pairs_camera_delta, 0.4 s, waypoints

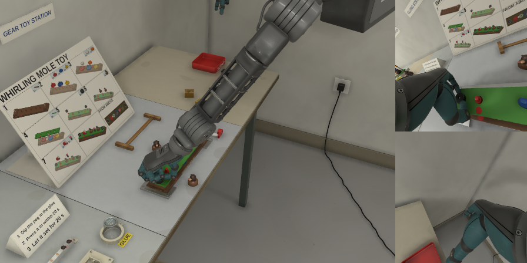R 89 -503 1798, -21 91 36, -14 -39 91, 72, tips 15 -12 123, 16 105 124, 6 44 75, -10 40 66. L -108 140 1220, -1 80 60, 99 -7 11, 13, tips 20 -28 107, 18 -66 109, 6 -45 63, -10 -43 56. Base. Camera 862, 1 -80 -59

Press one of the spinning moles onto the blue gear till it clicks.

R: position x=+0 y=+0 z=+0 grip=-1 thumb thumb_x=+0 thumb_y=+0 thumb_z=+0 index index_x=+0 index_y=+0 index_z=+0 middle middle_x=+0 middle_y=+0 middle_z=+0 ring ring_x=+0 ring_y=+0 ring_z=+0 | L: position x=+0 y=+0 z=-1 grip=+7 thumb thumb_x=-2 thumb_y=+5 thumb_z=-1 index index_x=-1 index_y=-5 index_z=-1 middle middle_x=+0 middle_y=+1 middle_z=+10 ring ring_x=+0 ring_y=+3 ring_z=+9 | base forward=+0 left=+0 turn_left=+0.0
